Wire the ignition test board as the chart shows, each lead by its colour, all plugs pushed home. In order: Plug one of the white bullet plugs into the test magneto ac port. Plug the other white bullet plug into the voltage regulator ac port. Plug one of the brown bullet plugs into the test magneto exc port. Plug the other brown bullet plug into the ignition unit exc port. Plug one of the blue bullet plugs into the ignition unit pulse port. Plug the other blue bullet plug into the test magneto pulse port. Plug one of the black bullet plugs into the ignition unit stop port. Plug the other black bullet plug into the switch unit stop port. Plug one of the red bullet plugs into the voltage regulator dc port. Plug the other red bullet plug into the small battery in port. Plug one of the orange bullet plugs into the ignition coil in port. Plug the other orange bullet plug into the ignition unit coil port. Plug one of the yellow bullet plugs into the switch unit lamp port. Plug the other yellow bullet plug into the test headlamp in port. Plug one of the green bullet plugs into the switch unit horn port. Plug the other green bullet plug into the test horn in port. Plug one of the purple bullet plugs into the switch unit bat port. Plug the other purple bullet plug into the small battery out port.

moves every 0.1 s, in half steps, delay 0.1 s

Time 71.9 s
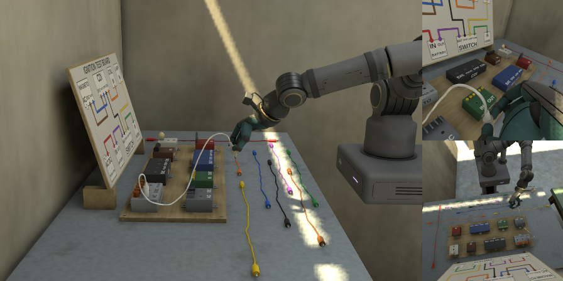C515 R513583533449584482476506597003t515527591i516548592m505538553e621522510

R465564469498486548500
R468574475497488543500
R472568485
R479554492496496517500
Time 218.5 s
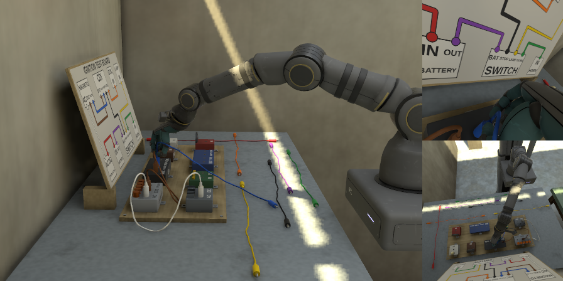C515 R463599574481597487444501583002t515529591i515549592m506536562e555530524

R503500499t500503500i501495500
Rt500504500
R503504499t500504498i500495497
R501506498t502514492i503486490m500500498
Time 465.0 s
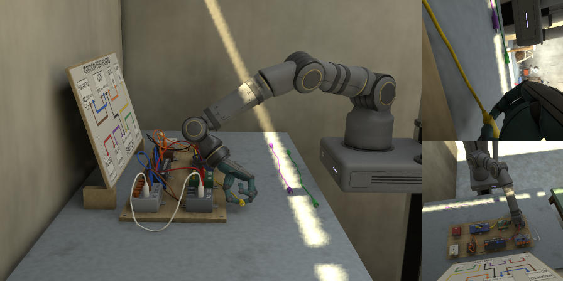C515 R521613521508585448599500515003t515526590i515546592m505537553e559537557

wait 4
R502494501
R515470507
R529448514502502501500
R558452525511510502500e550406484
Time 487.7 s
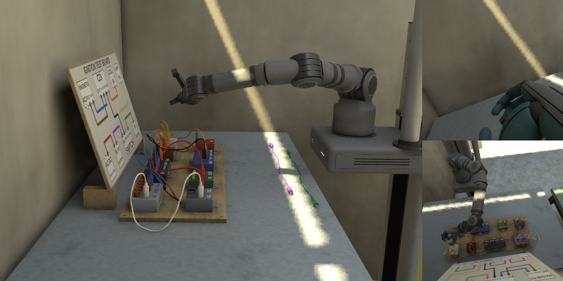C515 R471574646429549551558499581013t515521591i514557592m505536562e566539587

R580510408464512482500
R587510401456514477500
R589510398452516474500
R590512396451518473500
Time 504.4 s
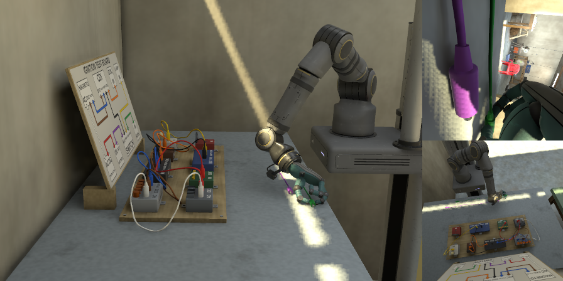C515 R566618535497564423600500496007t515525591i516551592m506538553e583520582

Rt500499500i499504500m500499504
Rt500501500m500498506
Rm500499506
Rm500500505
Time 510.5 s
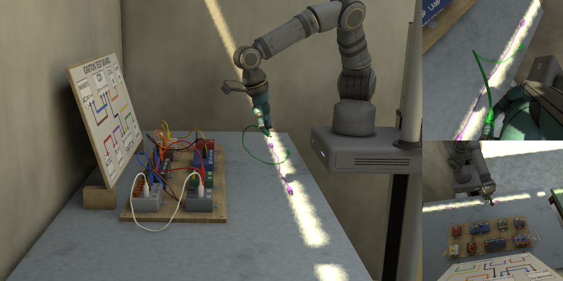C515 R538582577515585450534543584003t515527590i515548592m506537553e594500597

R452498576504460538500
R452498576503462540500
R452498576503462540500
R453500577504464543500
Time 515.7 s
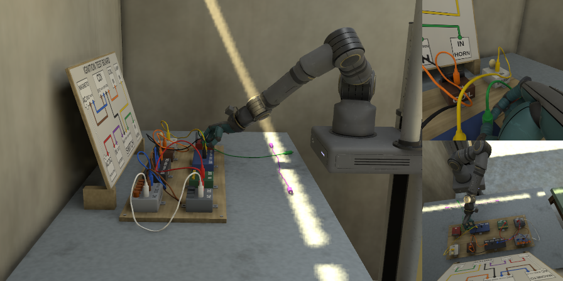C515 R496604617444577470451498587003t516527591i515548592m506537553e589523577

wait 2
R500504500t500512494i502489494
R499502502t499500500i500499500
R499498502t500499500i500501500
R497496501501500498500t500498500i498502500
R497494501506500490500t500497500i499503500
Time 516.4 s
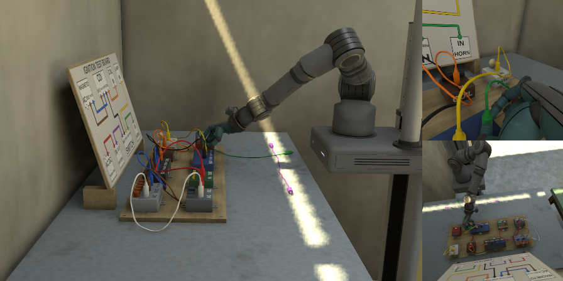C515 R496604617444577470450498587004t516527591i516548592m506537553e589522577

R497492501512500477500t500497500i499503500
R497488501516502467500t499496500i499505499m500499504
R499484502519502462500t499499500m500500505
R497482501520500461500m500500506
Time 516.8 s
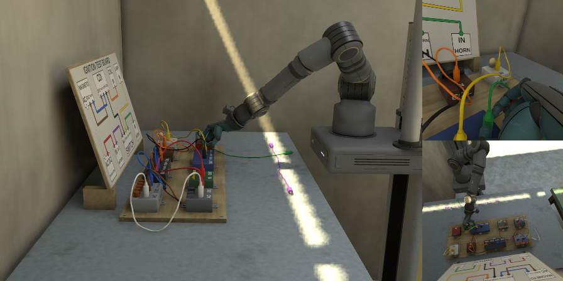C515 R496604617451583473450498587009t516523591i515552592m506537553e588517581

R497480501520500461500t499501500m500500505
R497478501520500461500t499501500m500500504
R497478501519500462500m500500503
R498484499513500473500
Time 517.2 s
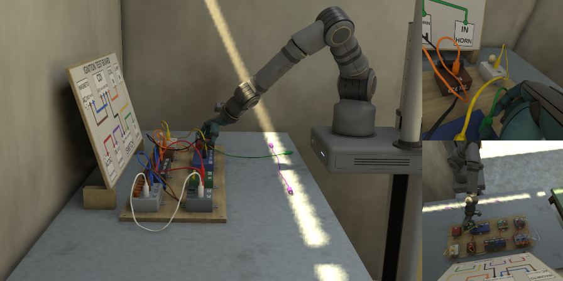C515 R496602618469593483451499587010t515524591i515555591m506537560e585508592

R498490499508500484500
hold
hold
hold
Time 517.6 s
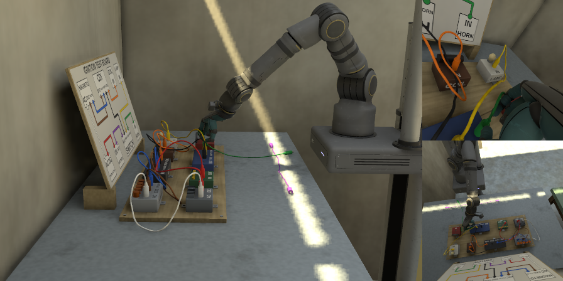C515 R496600618480597489451500587009t514524591i515555591m506537562e582506597

hold
R498500503t500502500i500497500
R496500502t500504500i500495500
Rt500504500
Rt500503500i500495500
Rt500502500i500495500
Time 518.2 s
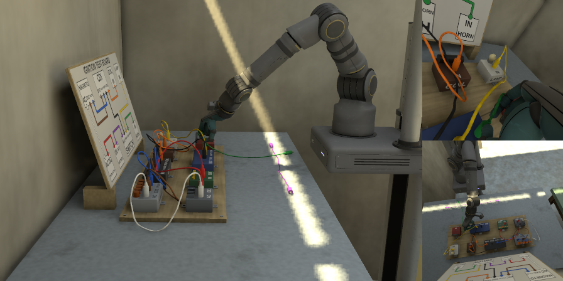C515 R496600618480597489451499587005t514526591i515552592m506537562e582506597

Ri501495500
R501500503t500503500i501495500
R502500504t500504500i501495500
Rt500500499i500499499
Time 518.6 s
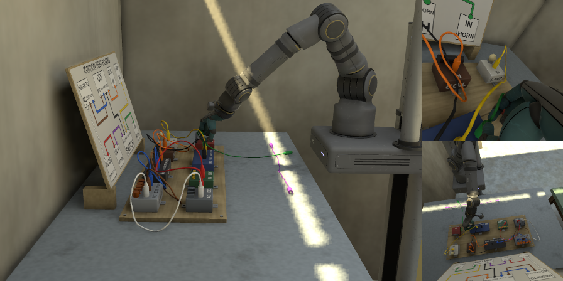C515 R496600618480597489451499587000t515529591i516546592m506537562e582507597

R502502504t501510495i501490494m500500499
R502504504t503519488i504483487m500500497
R501506503t504524483i505478481
R501508503m500500497
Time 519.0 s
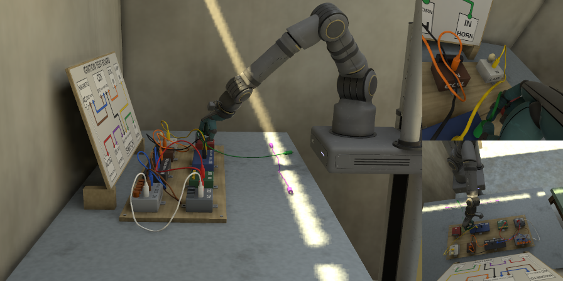C515 R496600618480597489451499587000t515530591i517544592m506537561e582506597

R499512502m500500497
R500514500
R500518500t504524482m500500497
R500518500
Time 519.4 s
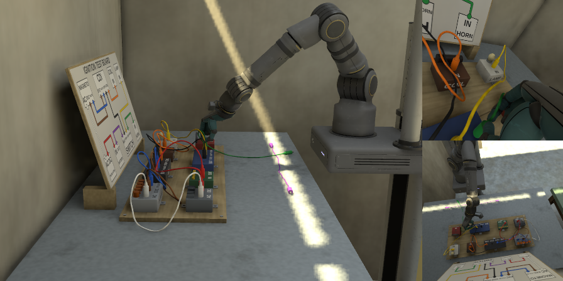C515 R496600618480597489451499587000t514530591i516544592m506537557e582507596

R499516502
R499518502m500500498
R499520502
hold
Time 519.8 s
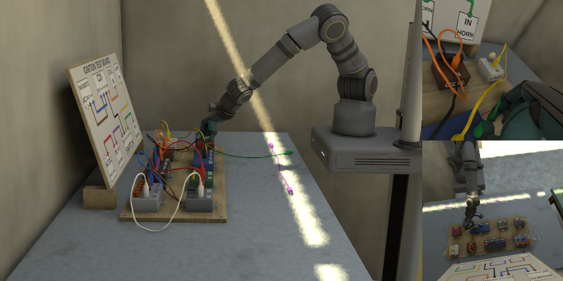C515 R496601618480597489451499587000t514530591i516545592m506537555e582507596

Rm500501499
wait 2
R499514502t504522485i505480484
R499510502500500500500t502512493i502492493m500499504e497502501
R499504502t500498499i499507499m500498507e499498502
R499498502t500492501i499512500m499500505e502496504
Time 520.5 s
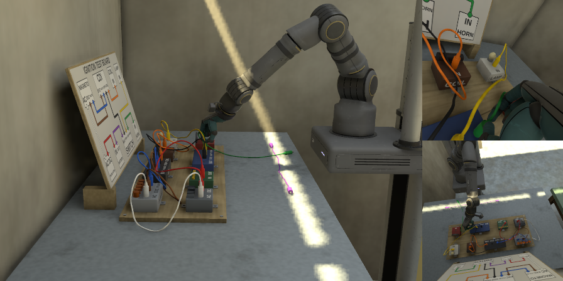C515 R496601618479597489451499587000t515530590i516545591m506537555e582507596

R506490506t499490502i498513501m499500504e507490504
R515482510i499508501m500501503e516484508
R528468515t500497500i500502501m500500503e531470515
R541450521502500497500t500500499e544458528
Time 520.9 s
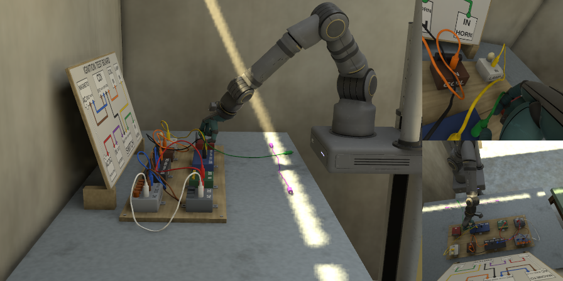C515 R497600619479597489451499587014t514521591i514557591m505537561e583506597

R557426526509500486500i500499500e557442548
R571408533516500475500t500501500
R590414541522500462500
R608432550524500454500
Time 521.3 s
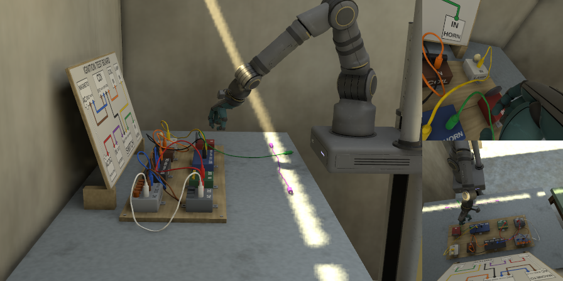C515 R506589623486599494451499587013t514522590i514557592m505537562e590499602

R623458557527500451500
R631476559528500449500
R634488561528500449500
R634496561528500449500
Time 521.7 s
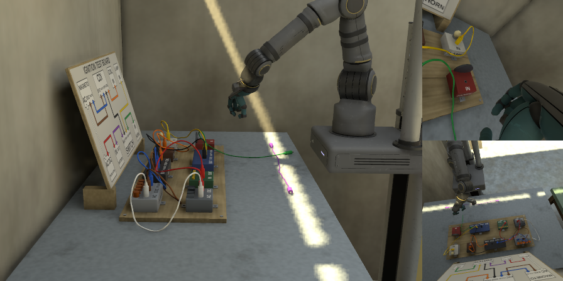C515 R525582631510599507450499587012t514522591i514557592m505537562e599492613

R632506560528500449500
R631516559530500448500
R624532558530500448500
R615550554530500448500
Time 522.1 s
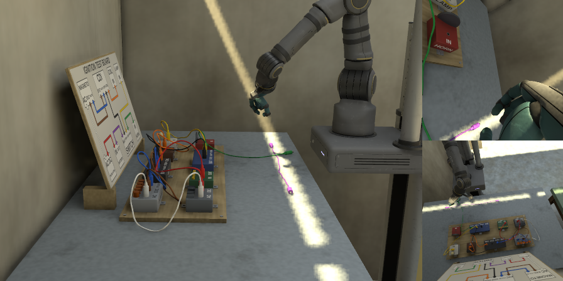C515 R545583641534591521450499586012t514522591i514557592m505537562e604489621

R597580545528500449500
R581606537527500451500
R563622528523500456500
R550624522521500463500
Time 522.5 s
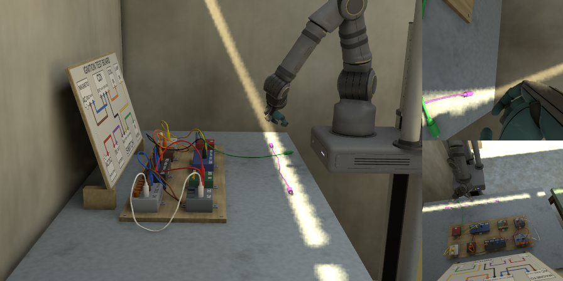C515 R561594648556575534449499586012t514522591i514557592m505537562e598492611

R534602517
R521574511506500487500
R510542506
hold
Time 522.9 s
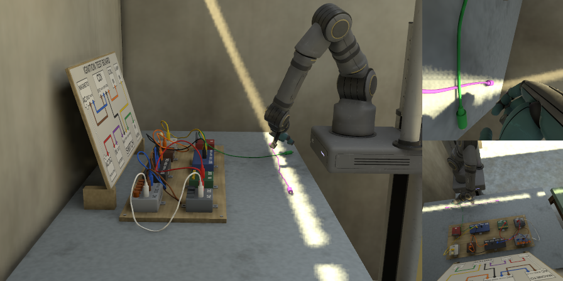C515 R567609650566564539449499586012t514522591i514557592m505537562e584507594

hold
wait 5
R497500501
hold
hold
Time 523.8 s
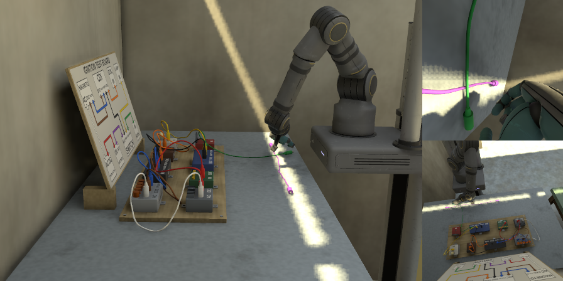C515 R567611650566564539449500586012t514522591i514557592m505537562e582508593

hold
hold
R504510500
R507520500501498498500
R510528499
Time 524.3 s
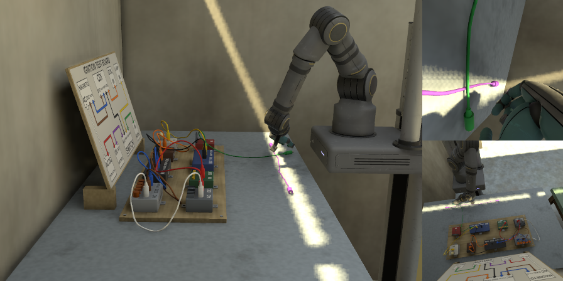C515 R567611650566564539449500586012t514522591i514557592m505537562e582509593

R510530499
R507528500499498497500
R504524500
R500520500
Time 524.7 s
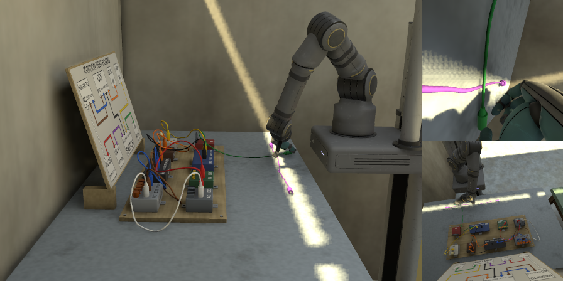C515 R569616650566563540448500586012t514522591i514557592m505537562e580512591

R499514502500500500500
hold
hold
hold
